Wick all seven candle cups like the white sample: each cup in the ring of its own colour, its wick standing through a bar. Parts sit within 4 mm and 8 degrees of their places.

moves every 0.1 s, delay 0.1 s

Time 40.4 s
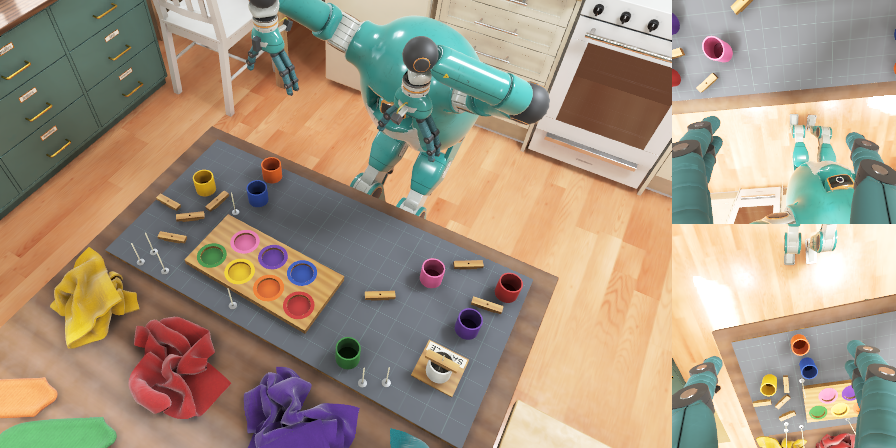C552 R456727547500600500579500438126t500425646i512574647m488574647e445699614 L541726490499600500422500562126t500575645i512426647m488426647e607704495

hold
R500497500e496504496 L500497500
R501489501e491507491 L501489501e501491501
R501481501499500501500e494497493 L501481502499500501500e501483503
R501475501e501485497 L501475501e500478504
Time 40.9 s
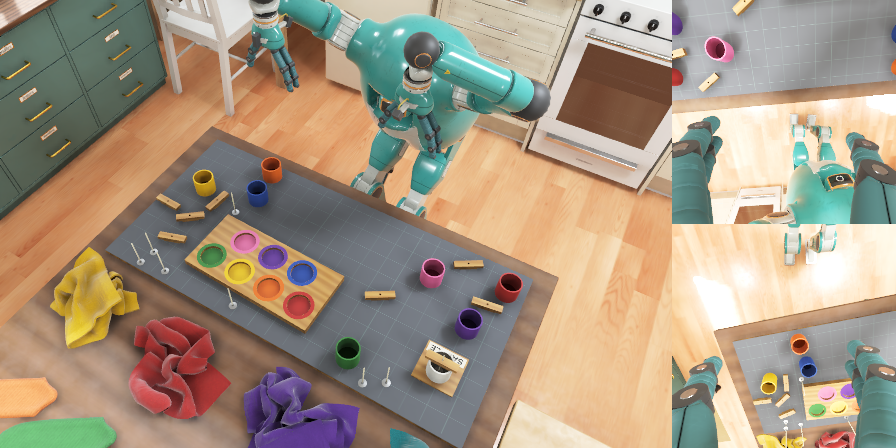C552 R457724547500600499579499438126t500425646i512574647m488574647e443700612 L541723490499600500422499562126t500575645i512426647m488426647e607702496

R501472502e506477500 L501472501e498476505
R501475501e506476502 L501475501e499476505
R500479500e504478502 L500479500e500478504
R500480500e504479501 L500480500e500479503
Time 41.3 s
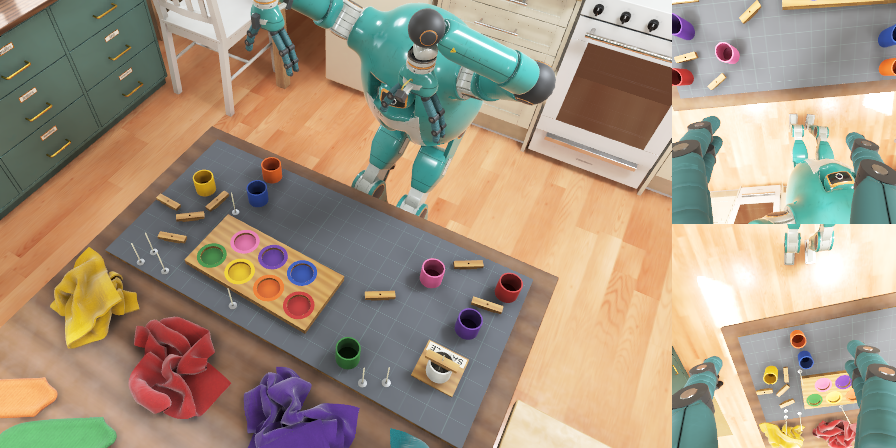C552 R457712548499600499579500438126t500425646i512574647m488574647e445691612 L542711491498600499422499562126t500575645i512426647m488426647e607692498

R500481499e504480501 L500481500e500480503
R499487498e502485500 L499487499e500483501
R498497497501500499500e500490500 L498496497501500499500e500489500
R497503497e500497499 L498503497
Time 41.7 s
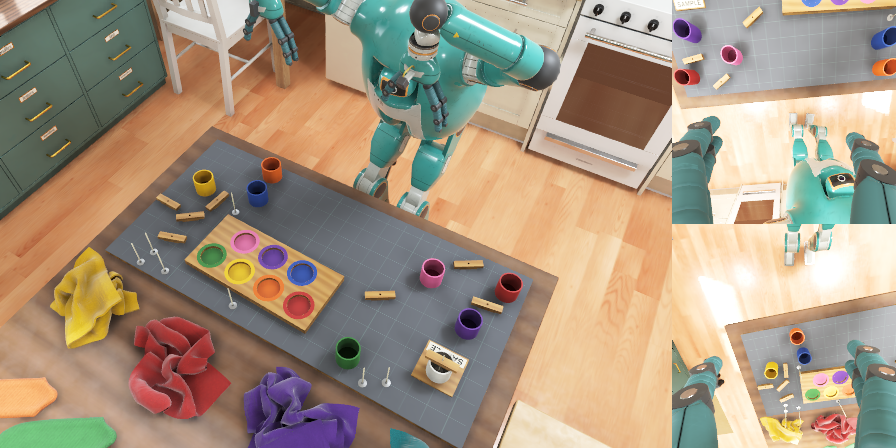C552 R457705547500600499579500438126t500425646i512574647m488574647e447681612 L542704491499600500422499562126t500575645i512426647m488426647e607682499

R498504498
hold
hold
hold
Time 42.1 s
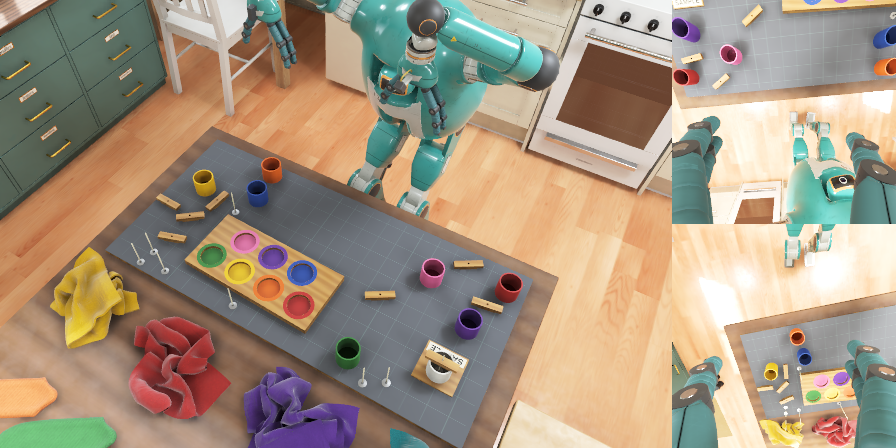C552 R456706546500600500579500438126t500425646i512574647m488574647e447682612 L541705490499600500422499562126t500575645i512426647m488426647e607683499

L500500500 B503500501
B512498503
B524496507
B536495511
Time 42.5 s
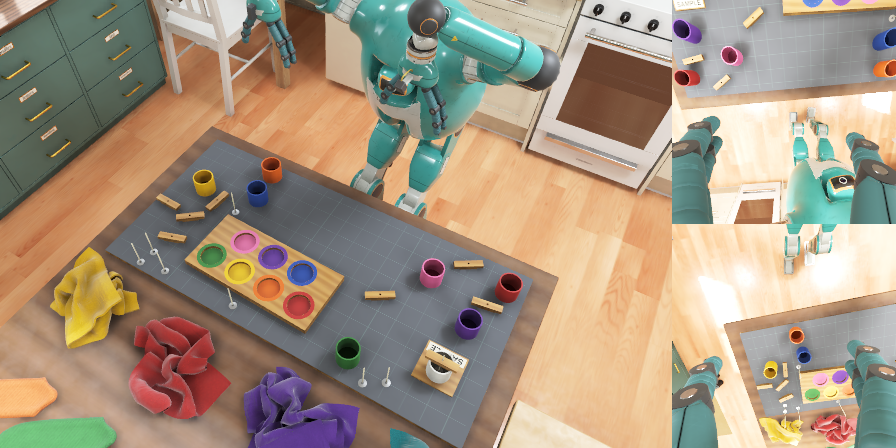C552 R455705544500600499579500439126t500425646i512574647m488574647e445682610 L540705488499600500421499562126t500575645i512426647m488426647e606683497

B547494513
B555493515
B559492517
B561492518
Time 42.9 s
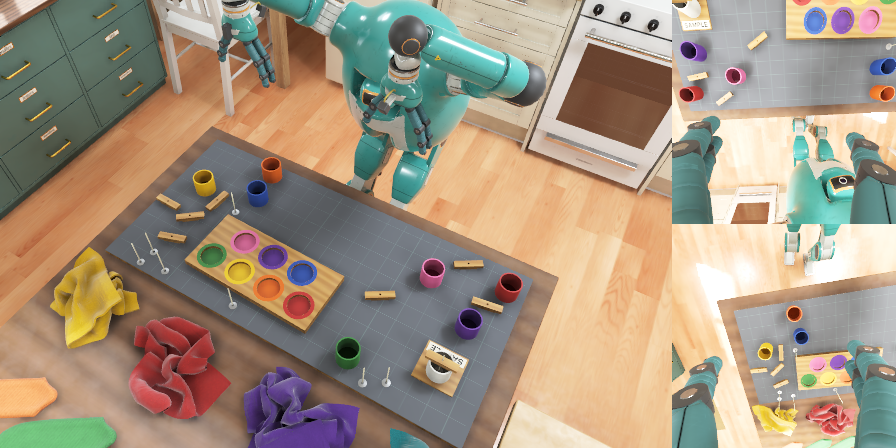C552 R440706520500600499582500443126t500425646i512574647m488574647e427682585 L528705469499600500418499558126t500575645i512426647m488426647e593683481

B561492517
B558492516
B551493515
B543494513
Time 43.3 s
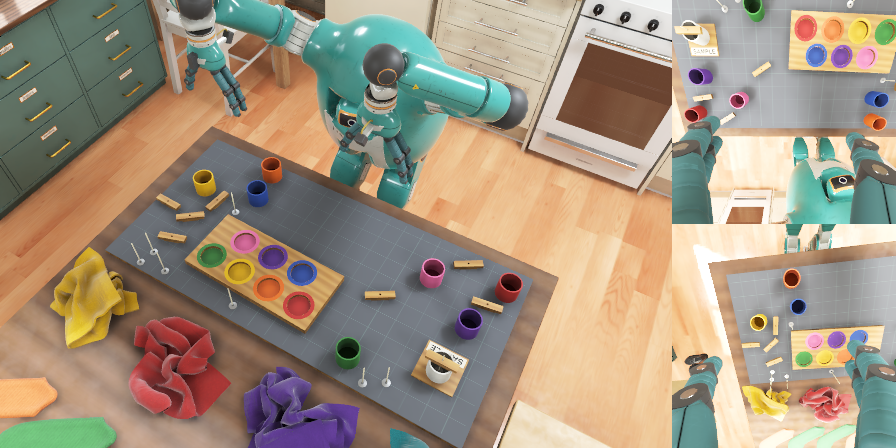C552 R428706498500600500585500447126t500425646i512574647m488574647e414682565 L518705450499600500416499554126t500575645i512426647m488426647e584683468

B533496509
B521497506
B508499503
hold
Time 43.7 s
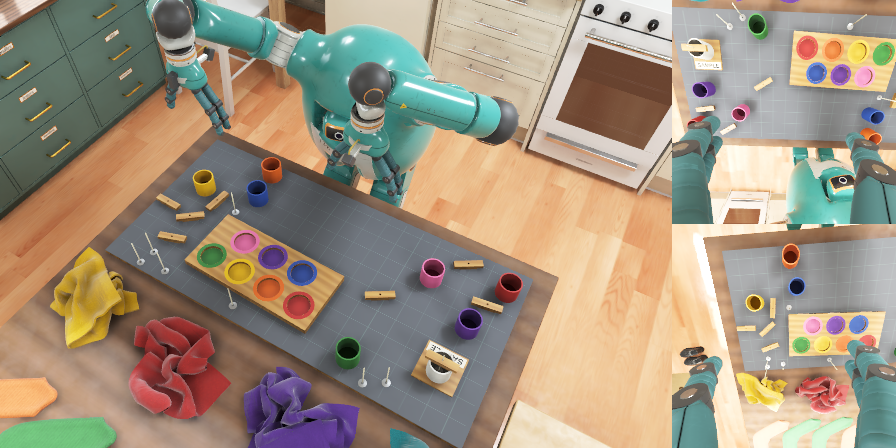C552 R421706485500600500586500449126t500425646i512574647m488574647e404682550 L513705440499600500414499552126t500575645i512426647m488426647e577683458

hold
hold
hold
hold
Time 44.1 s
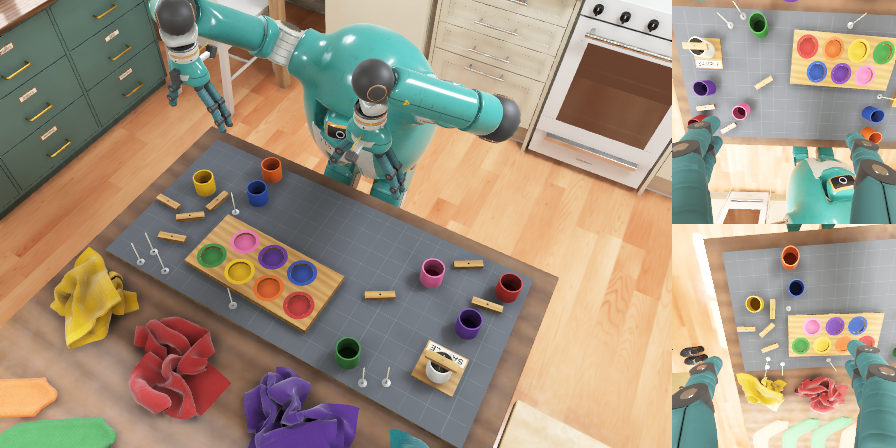C552 R422706486500600499586500449126t500425646i512574647m488574647e404682550 L514705441499600500414499552126t500575645i512426647m488426647e578683458

hold
hold
hold
hold
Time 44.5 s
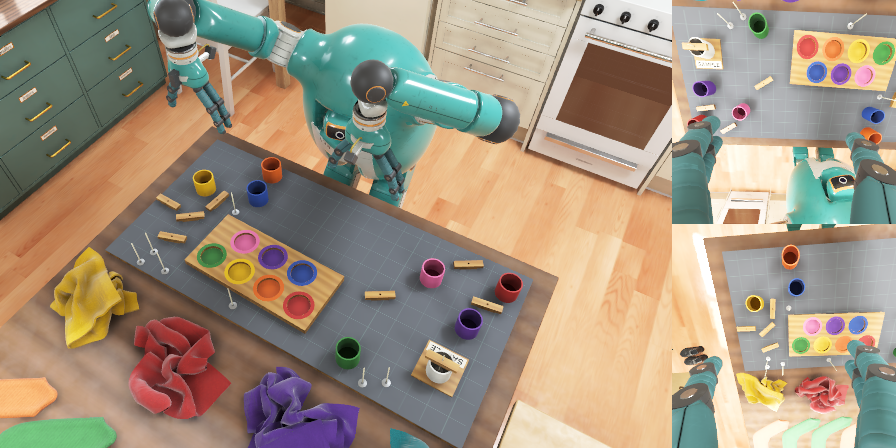C552 R422706486500600499586500449126t500425646i512574647m488574647e404682550 L514705441499600500414499552126t500575645i512426647m488426647e577683458

R505515503t500503500i500497500m500497500e496500509 L511512493500501500500t500497500i500503500m500503500e514502502
R511531507t500512500i500489500m500489500e492498517 L523524486500503500500t500488500i500512500m500512500e526508502
R515541510i500488500m500488500e490501517 L531531482500504500500t500488500i500512500m500512500e531515500
R516545511t500510499i500489499m500489499e489507513 L533534479500504500500t500489500i500511500m500511500
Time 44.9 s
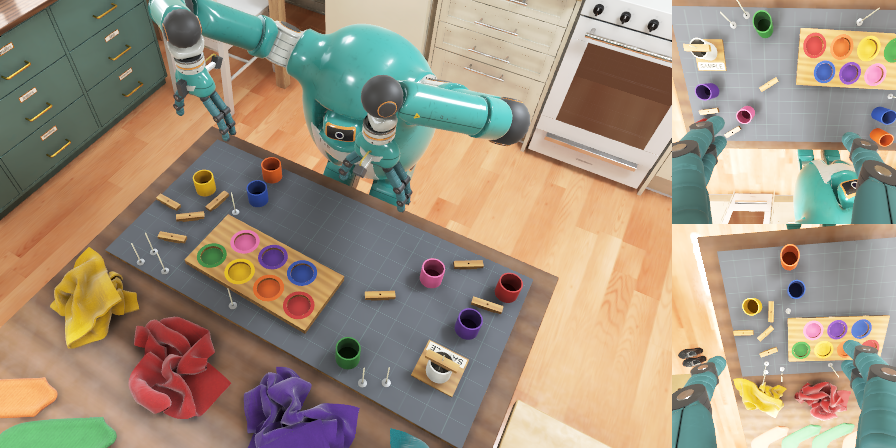C552 R426717489500600499586500449113t500435646i512564647m488564647e401682555 L522714436499600500416500555113t500566646i512436647m488436647e587686458

R515548511501500500500t500507499i500490499m500490499e488513508 L533536478501504500500t500493500i500511500m500511500
R515548510t500506500i500489500m500489500e490512505 L534536479500504500500t500494500i500511500m500511500
R516546510t500506500i500488500m500488500e491513502 L534534479500504500500t500495500i500511500m500511500
R517547511t500506500i500487500m500487500e490517499 L534535479500504500500t500494500i500511500m500511500
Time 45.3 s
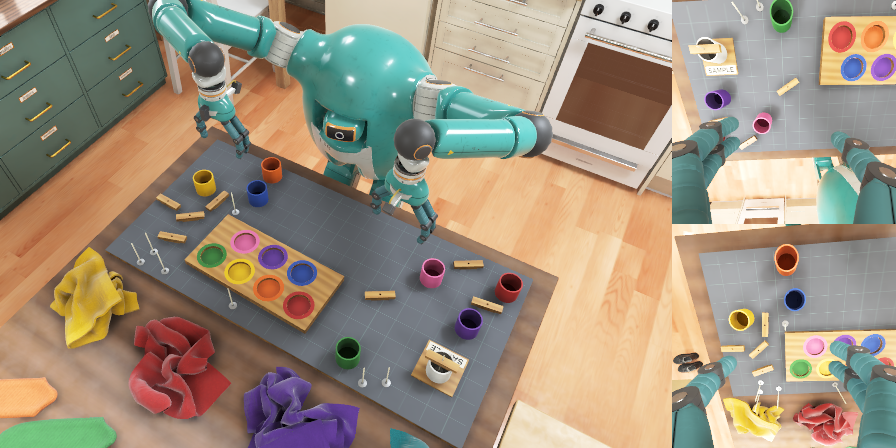C552 R432736493499600500586501449095t500442646i512554647m488554647e398686557 L535728427499600500419499559095t500558646i512447647m488447647e597693459

R516547511t500507500i500489500m500489500 L533535479500504500500t500493500i500511500m500511500
R515547510500500500500t500508500i500495500m500495500 L534535479500504499500t500492500i500504500m500504500
R515548510t500509500i500496500m500496500 L534536479500504499500t500491500i500504500m500504500
R515546510501500500500t500509500i500498500m500498500e498512490 L533536479500504500500t500491500i500503500m500503500
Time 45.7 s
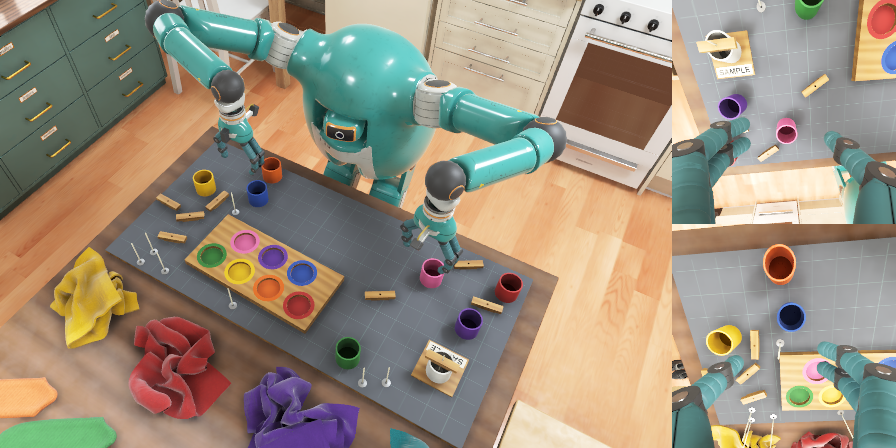C552 R441760498499600500586501449075t500451646i512543647m488543647e394695555 L552745416500600501424500565076t500549646i512456647m488456647e609702462

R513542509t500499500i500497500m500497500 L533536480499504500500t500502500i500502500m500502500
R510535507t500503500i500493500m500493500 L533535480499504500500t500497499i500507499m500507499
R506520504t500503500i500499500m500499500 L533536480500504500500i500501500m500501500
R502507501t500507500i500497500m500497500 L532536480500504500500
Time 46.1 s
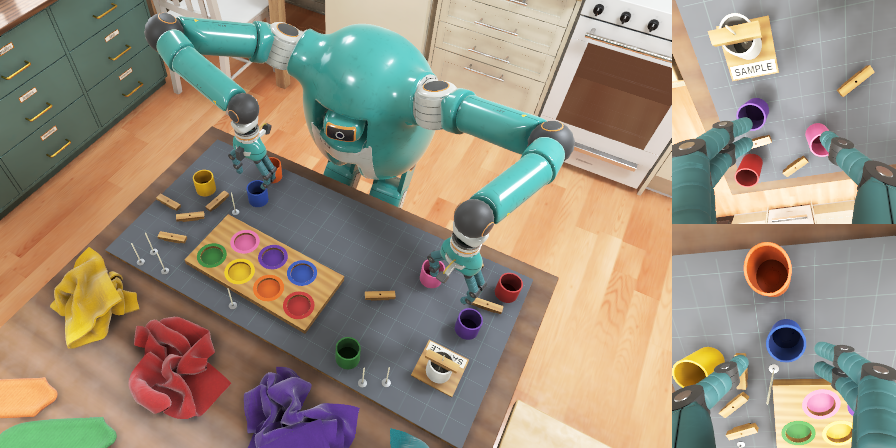C552 R445774501499600501586501449067t500454646i512538647m488538647e393699551 L564760408500600500427500569069t500546646i512461647m488461647e613705464

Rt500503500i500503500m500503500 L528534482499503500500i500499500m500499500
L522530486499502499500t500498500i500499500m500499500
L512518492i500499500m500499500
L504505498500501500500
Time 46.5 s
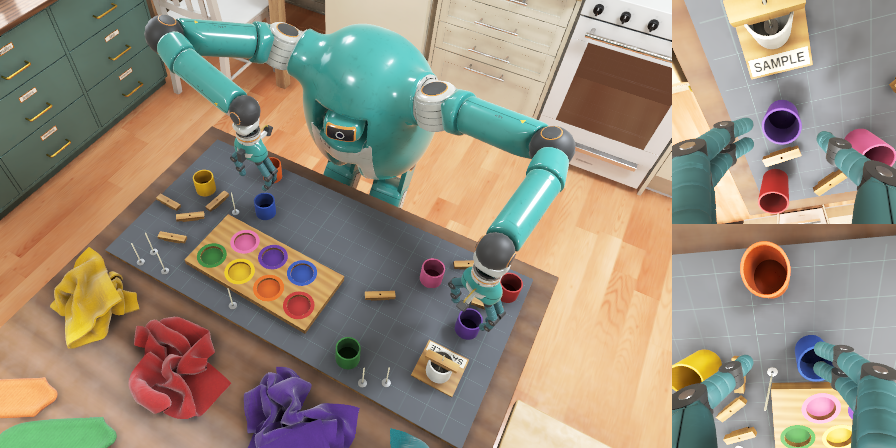C552 R445775501499600501586501449064t500458646i512540647m488540647e393700551 L576774401500600500430500572066t500543645i512460647m488460647e615708465

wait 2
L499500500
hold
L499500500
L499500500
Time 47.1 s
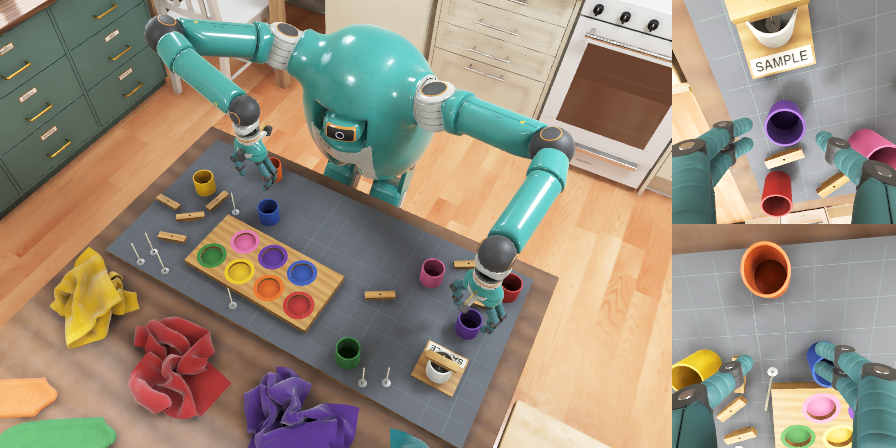C552 R445775501499600501586501449065t500458646i512540647m488540647e393700551 L576774401500600500431500572066t500542645i512459647m488459647e615709464

hold
hold
R484499504 L502509502
R467499508 L504517505499499501500
R457500511 L502518504
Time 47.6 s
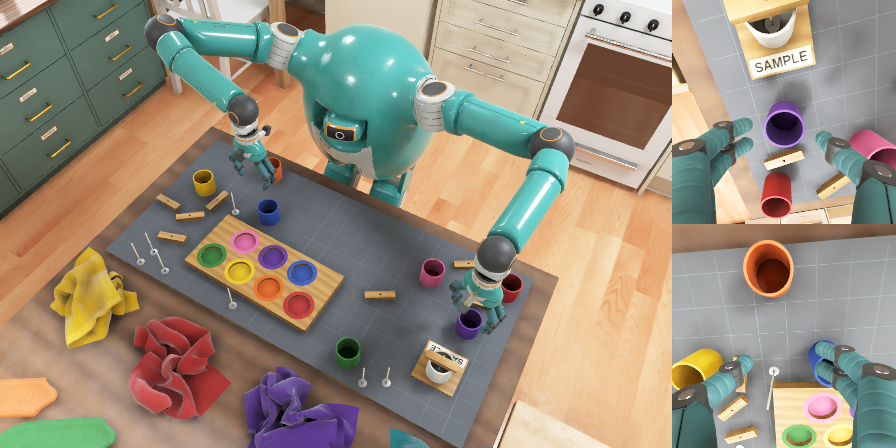C552 R442775502499600501586501449065t500458646i512540647m488540647e392700553 L576776401500600500431500572066t500542645i512459647m488459647e615709465

R453499512499500500500e488503540 L501516501
R451500512 L500516500
R452501512499500499500 L500514500t500496500i500504500m500504500
R458505511 L500511500t500495500i500505500m500505500
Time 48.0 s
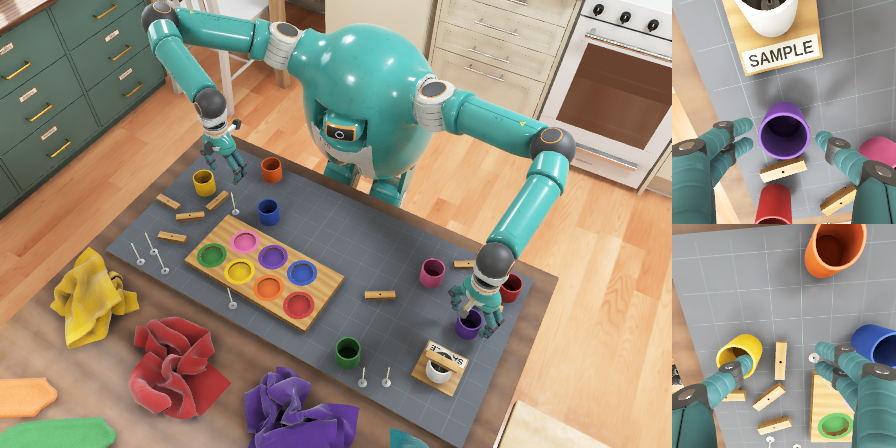C552 R422774507500600500586500449065t500458646i512540647m488540647e386702571 L577783402499600499430500572066t500542645i512459647m488459647e616710465

R466506508 L500505500t500495500
R480505504 Lt500495500i500505500m500505500
Lt500495500i500505500m500505500
R500500500 Lt500495500i500505500m500505500
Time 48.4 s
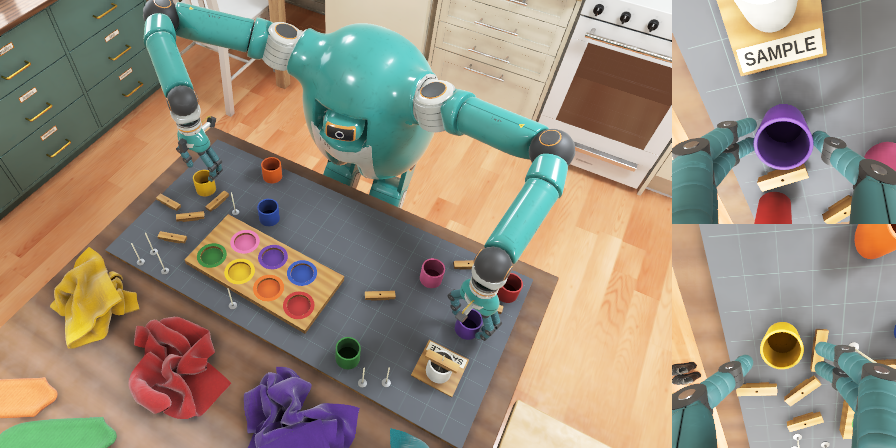C552 R407777511501600500586499449065t500458646i512540647m488540647e384705581 L577786402499600499430500572056t500537645i512464647m488464647e616711464

L500500500t500495500i500505500m500505500
Lt500501500i500501500m500501500
L497499501t500495499i500504499m500505499
L485493505501500499500t500488498i500509498m500509498
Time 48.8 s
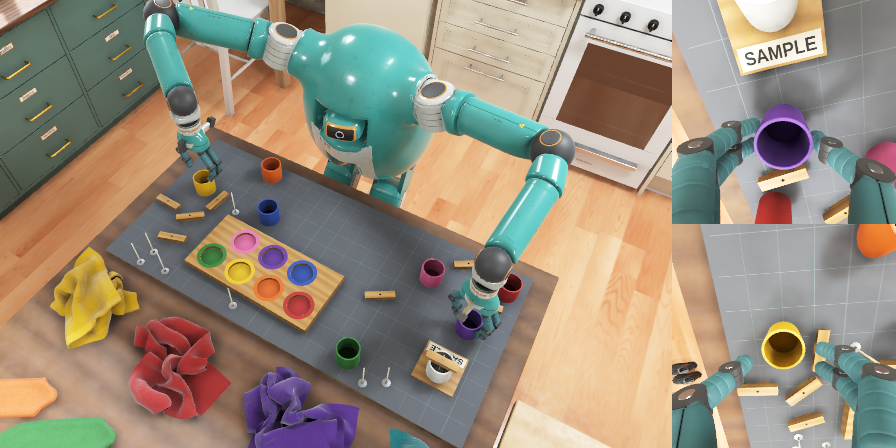C552 R407777511500600500586500449065t500458646i512540647m488540647e384705581 L577786402499600499430500572050t500535646i512467647m488467647e616711465

L471487511t500483496i500512497m500512497
L459487516501501499500
L452491518502500498500t500484496i500513497m500513497
L448494519502500498500e476495484
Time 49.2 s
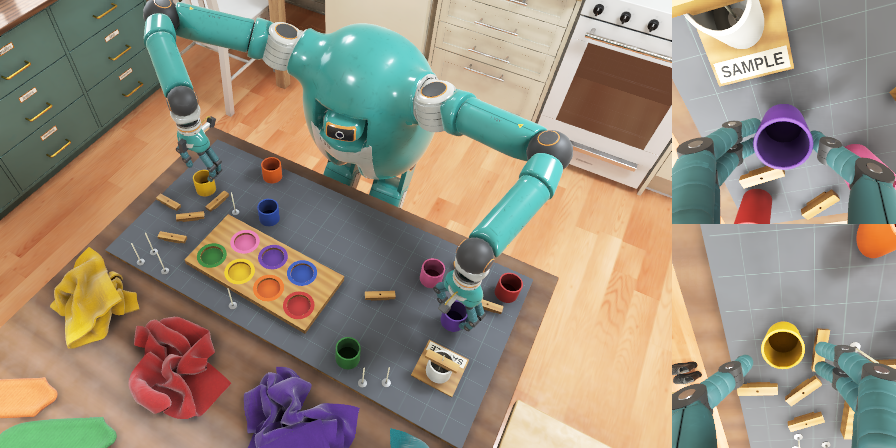C552 R407777511500600500586500449065t500458646i512540647m488540647e384705581 L565782407501600500431500572048t500533645i512468646m488468646e613710462

L448495519502500498500
L448495520502500498500
L448496520502500499500
L449497520502500499500
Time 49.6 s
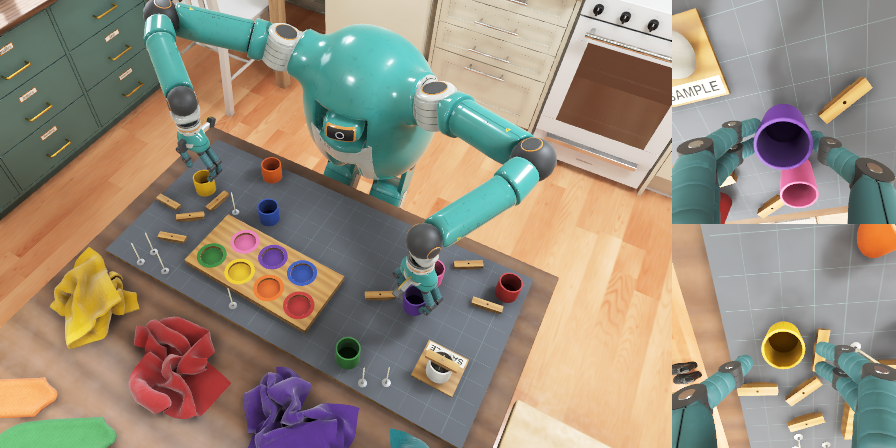C552 R407777511500600500586500449065t500458646i512540647m488540647e384705581 L542780416504600503431500572048t500533645i512469646m488468646e601708455

L449497519502500499500e463496485
L448497519502500499500
L448496520502500498500
L449497520502500498500
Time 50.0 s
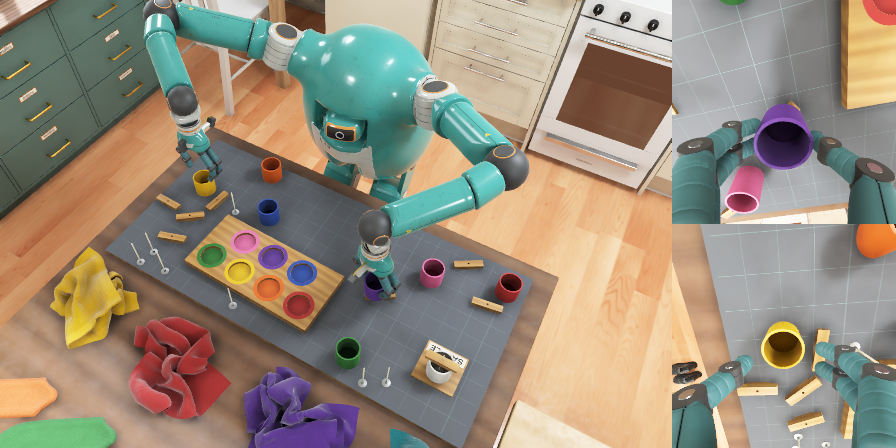C552 R407776511500600500586500449065t500458646i512540647m488540647e384705581 L520778425506600506431500572048t500533645i512469646m488468646e585707448

L449497520502500499500
L449496519501500499500e451497497
L449496519501500499500
L448497519502500499500
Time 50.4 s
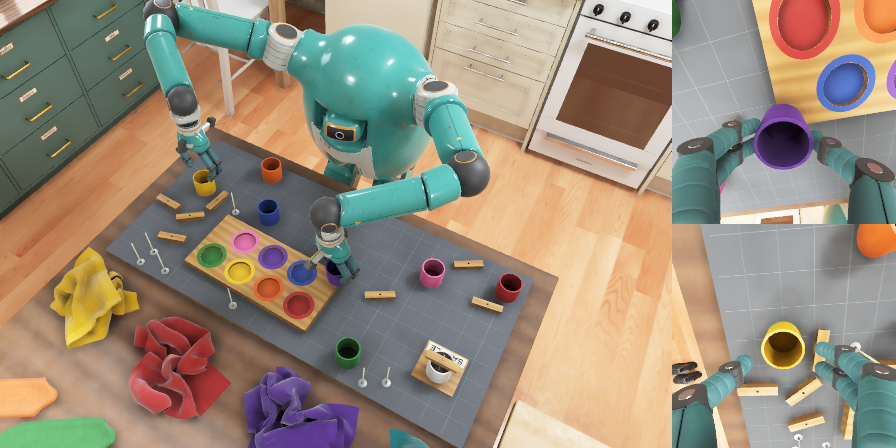C552 R407777511500600500586500449065t500458646i512540647m488540647e384705581 L497777434509599509431500572048t500533645i512469646m488468646e564707445

L448498520502500499500
L448498520501500498500
L449499520501500498500e446504515
Re501497500 L454503518501500499500e452506517
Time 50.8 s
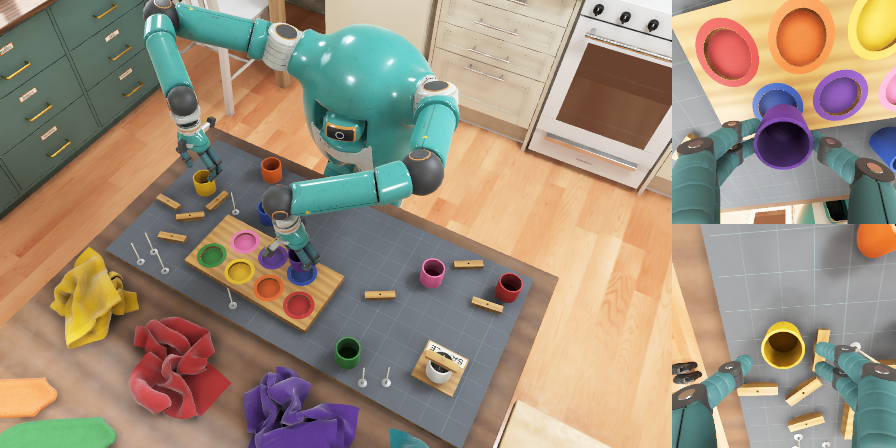C552 R407777511500600500586500449065t500458646i512540647m488540647e384705581 L471776444512598512430500572048t500533645i512469646m488468646e534710449

L462505514501500500500e461510515
L478503508e477507509
L494503502500500500500e493502503
hold
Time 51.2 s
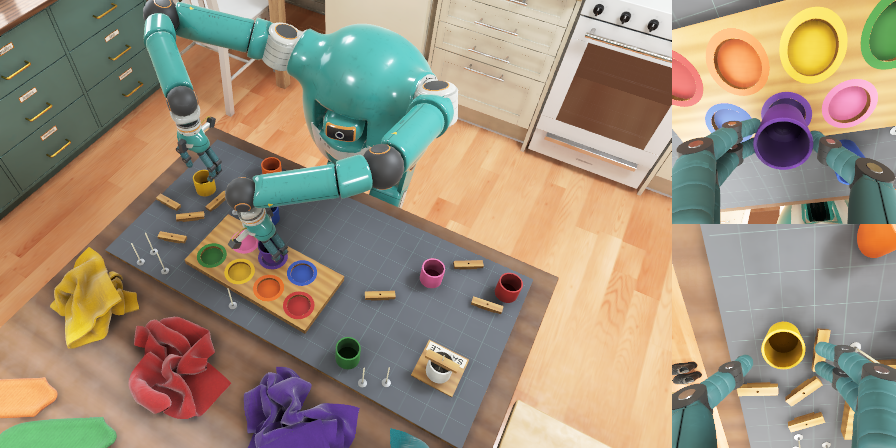C552 R407777511500600500586500449065t500458646i512540647m488540647e384705580 L458778449514598514431499572048t500533645i512469646m488468646e524713453

L501500500
R500502500
R500512500 L500504502501500500500
R500523500 L501507503
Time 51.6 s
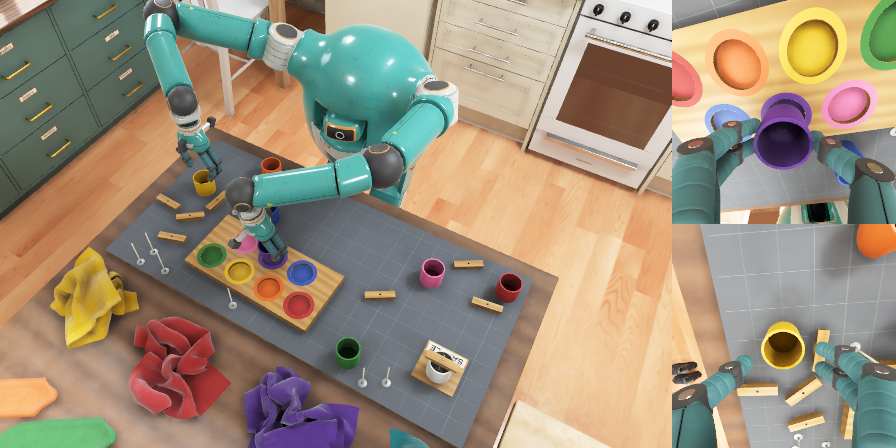C552 R407777511500600500586500449065t500458646i512540647m488540647e384706580 L458778449513598514430499572048t500533645i512469646m488468646e524713454

R499523500 L501507503
R500516500t500504500i500496500m500496500 L500504501
R500510500t500505500i500495500m500495500 L500504500
R500506500i500495500m500495500 L500505500
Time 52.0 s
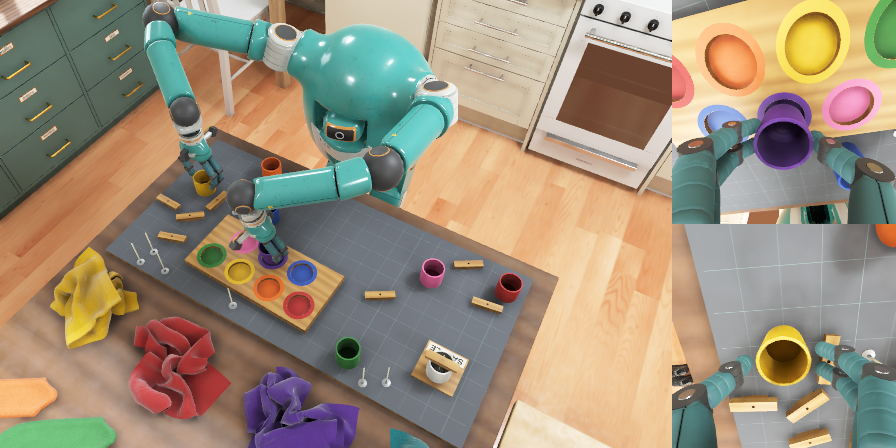C552 R407785511500600500586500449064t500459646i512540647m488540647e384708579 L458780450513598514430499572048t500533645i512469646m488468646e524714453

Rt500505500i500495500m500495500 L498503498
Rt500505500i500495500m500495500 L497501497499500501500
Rt500505500i500495500m500495500 L500502500494500506500
Rt500502500i500499500m500495500 L504504503490500510500t500488497i500509498m500510498
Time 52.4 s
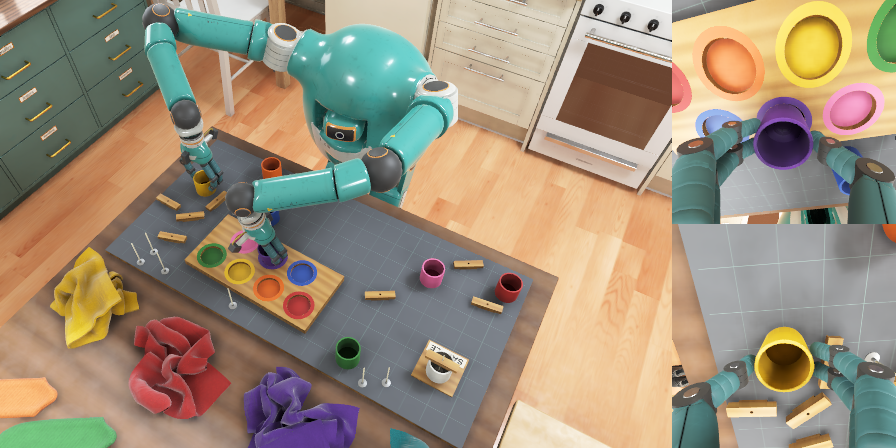C552 R407787511500600500586500449053t500465646i512534647m488534647e384709579 L457782449513598514431499572048t500533645i512469646m488468646e523715453

Rt500503500i500498500m500498500 L505505504491500509500t500496500i500503500m500503500
R500497499t500509498i500494499m500495499 L504505503494500506500t500501500i500499500m500499500
R502485495499500501500t500515496i500489498m500491498 L502504501t500502500i500498500m500498500
R505471489498500501500t500517495i500487497m500488497e504488495 L500499500t500503500i500496500m500496500
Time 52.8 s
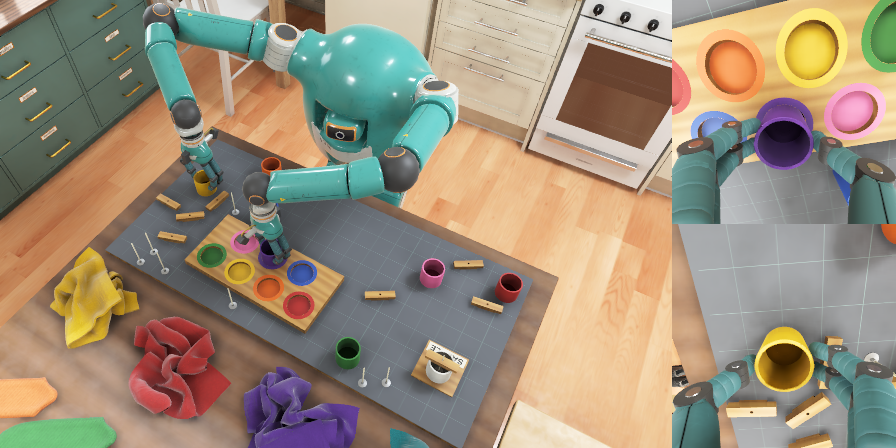C552 R407787511500600500586500449050t500466646i512534647m488533647e384708579 L459783451501600502431499572050t500535646i512468647m488468647e532711450

R512469477498500501500t500517496i500486497m500487497e506486481 L500488500t500504500i500496500m500496500
R517475464497500502500t500516496 L502479498t500507500i500493500m500493500
R521485458498500502500 L508479489500498501500t500505500i500494500e511488499
R522490454497500502500 L514480479499497502500e518487497
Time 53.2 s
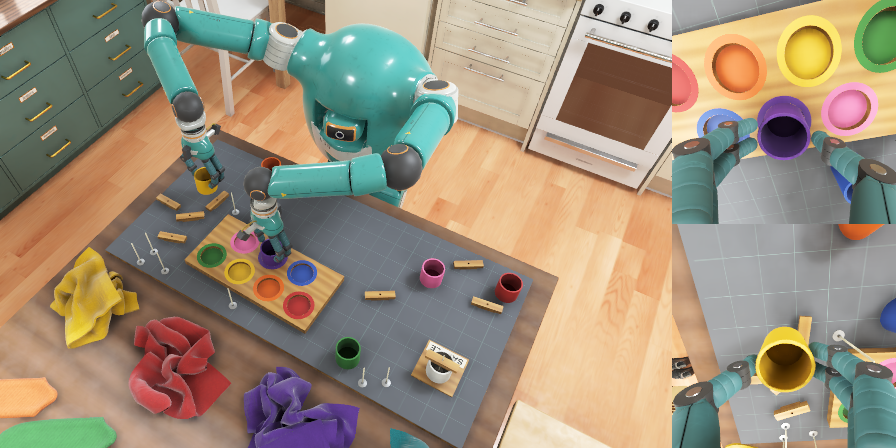C552 R412775501498600496586500449048t500468645i512533646m488532647e386704571 L459779450500600501431499572058t500539646i512464647m488463647e533709450

R522496454497500502500 L523488469499497501500e524493494
R522500454497500502500 L528496463499496501500
R522500453496500502500 L530497459498495501500
R522503454496500502500e521502460 L530499459498495501500
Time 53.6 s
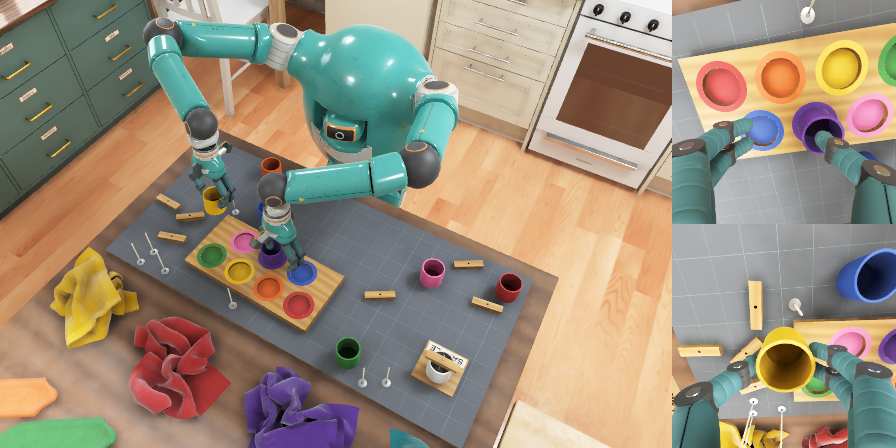C552 R421773480495600493586500449048t500468645i512533646m488532647e392703550 L468773438498600499427499568065t500542645i512460647m488459647e543706448

R522504454496500502500e524504460 L530499460498495501500
R522504454496500502500e526504463 L530500460498495501500
R522505455496500501500 L529500459498496502500
R521507455497500501500 L529501460498496501500
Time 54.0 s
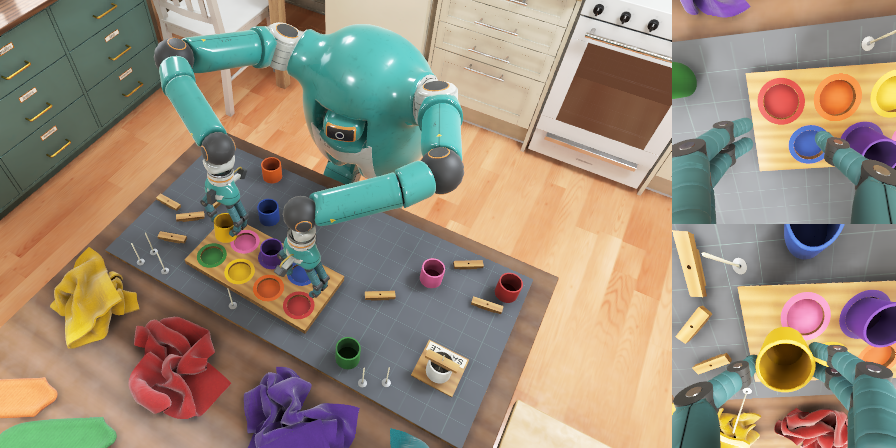C552 R432774457492599487586500449048t500468645i512533646m488532647e406706528 L483773417496600496421499562065t500542645i512460647m488459647e557708445

R519509460497500502500 L529501460498495501500
R515510468 L529501460498495501500e512503499
R508506482498499501500 L530502460498495501500
R503502495 L528502460497496501500
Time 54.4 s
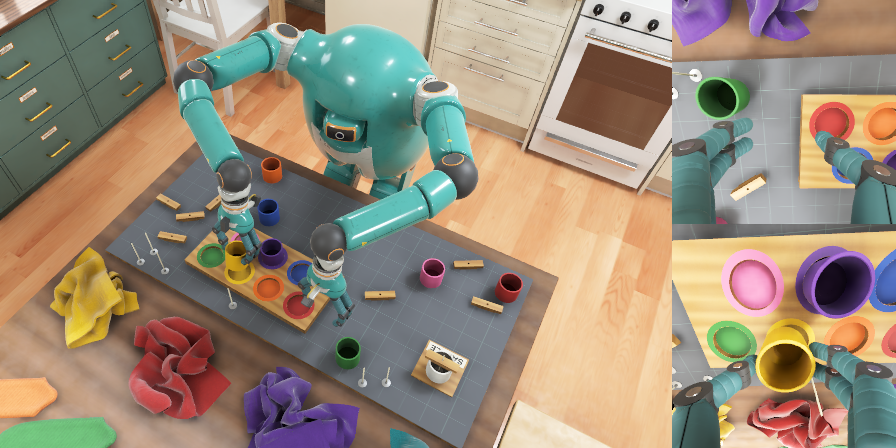C552 R439778442490598484586500449048t500468645i512533646m488532647e416710519 L494773401494600494418499557065t500542645i512460647m488459647e561709444

R500500500499500500500 L525505465498496501500
L521508472498497501500
L512506484
hold
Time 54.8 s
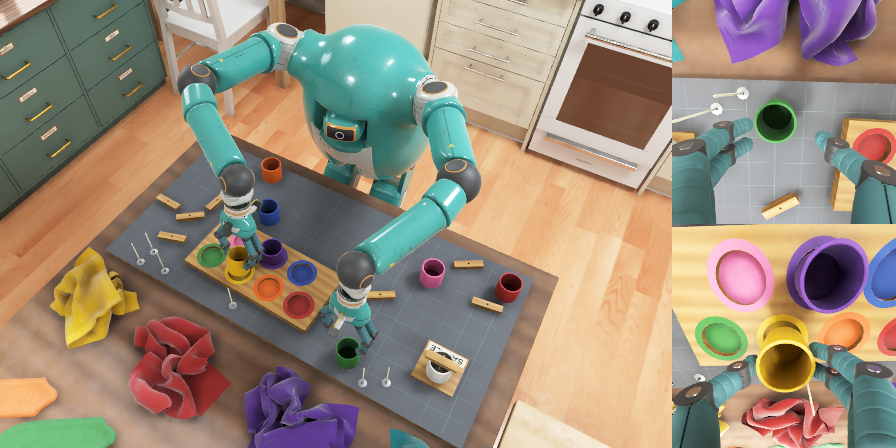C552 R440778440490598483586500449048t500468645i512533646m488532647e416711518 L505775385493599490415499552065t500542645i512460647m488459647e563713443

L499499500
hold
hold
hold
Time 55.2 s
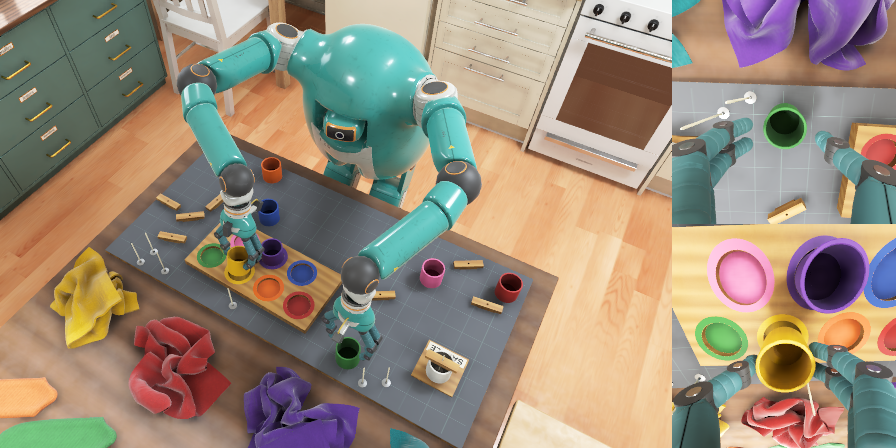C552 R440778440490598483586500449048t500468645i512533646m488532647e416711518 L506776384493599490414499552065t500542645i512460647m488459647e563714443

hold
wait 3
R498503500 L500512501
R496507499499500499500 L500524501
R497507499 L500524500501499500500
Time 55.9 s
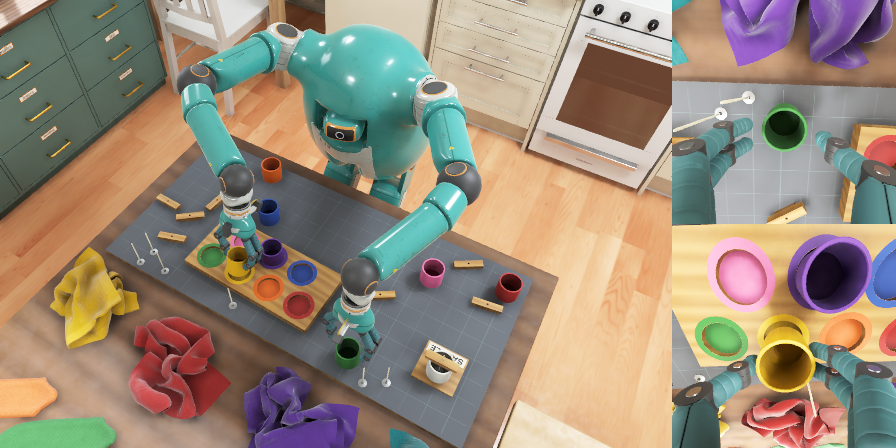C552 R440779440490598483586500449048t500468645i512533646m488532647e416711518 L506779384493599490414499552065t500542645i512460647m488459647e563715443

R499504500 L500516500t500496500i500504500m500504500
R500503500 L501510500500500500500t500495500i500505500m500505500e499501500
R501504501 L501505500t500495500i500505500m500505500
R502503503 L500501500t500495500i500505500m500505500
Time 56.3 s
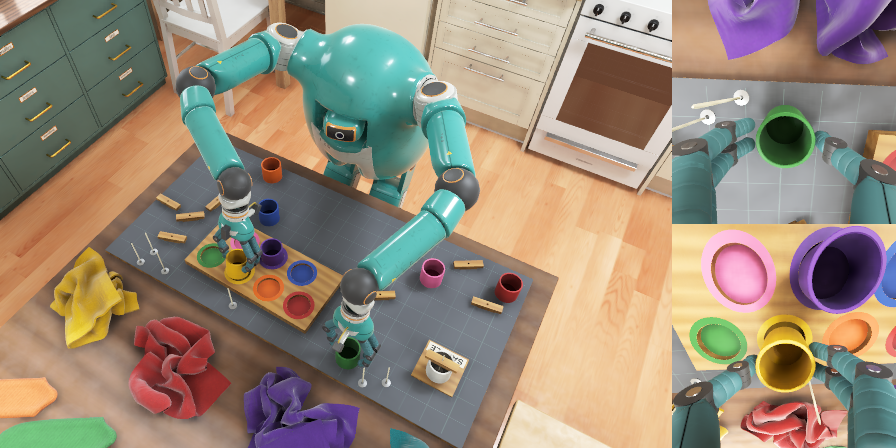C552 R439782440491598482586499449048t500468645i512533646m488532647e415712518 L507786384493599490414499551059t500538646i512463647m488462647e563718442

R502503504502500499500 Lt500495500i500505500m500505500
R499502499508500496500 Lt500495500i500505500m500505500
R497504495512500493500t500512498i500490498m500490498 Lt500499500i500501500m500505500
R498506494511500493500t500504500i500496500m500497500 Lt500499500m500501500
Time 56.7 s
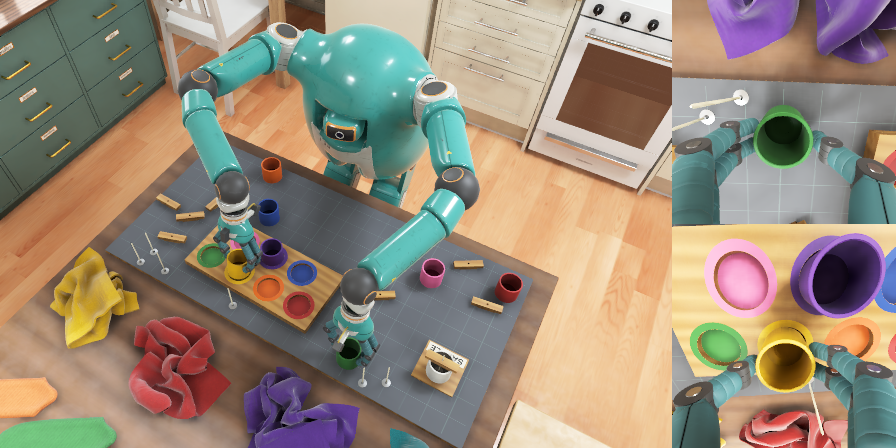C552 R439783440495599490586499449048t500468645i512533646m488532647e417714517 L507786384493599490414499551051t500535646i512466647m488467647e563718442

R498506496507500495500t500499500i500501500m500501500 L500498501t500493498i500505499m500504499
R499502499503500498500t500498500i500502500m500502500 L502486508t500486497i500510498m500508498
R500498500501500500500t500497500i500503500m500503500 L506472515t500483496i500513498m500512498
R500488500t500496500i500504500m500504500 L509464523
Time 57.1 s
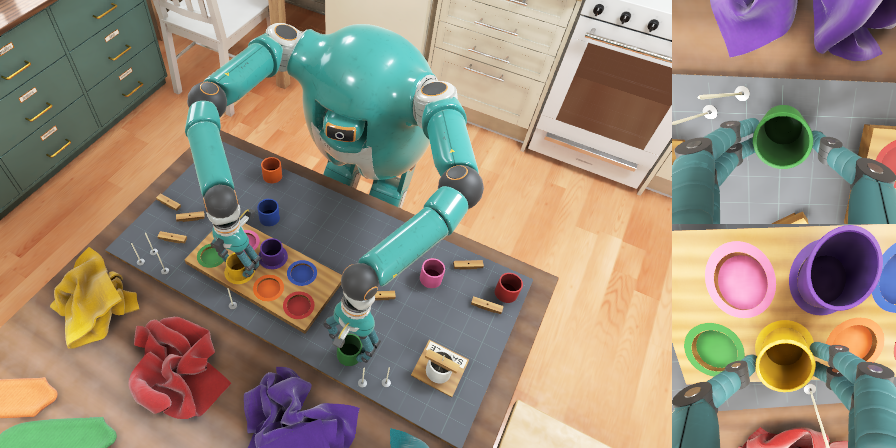C552 R439785439501600499586499449052t500465646i512535647m488534647e422719512 L507782387493599490414499551049t500533645i512467646m488468646e565716443

R501478502t500493500i500507500m500507500e500485503 L512462529t500484496i500513497m500512497
R502477514501500500500i500505500e490480511 L513461531
R504482528502500499500 L513463532
R506489541503500498500 L511467529m500512498
